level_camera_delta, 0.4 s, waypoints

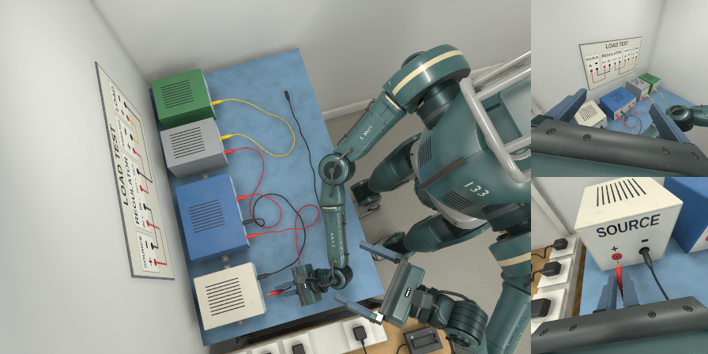R -15 1234 -11, -79 57 -20, -26 -2 96, 11. L 135 795 30, -85 30 43, 50 18 85, 110. Base. Camera 1291, -5 96 28, 100 5 0

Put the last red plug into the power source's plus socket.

R493500498498497506489 L500500500
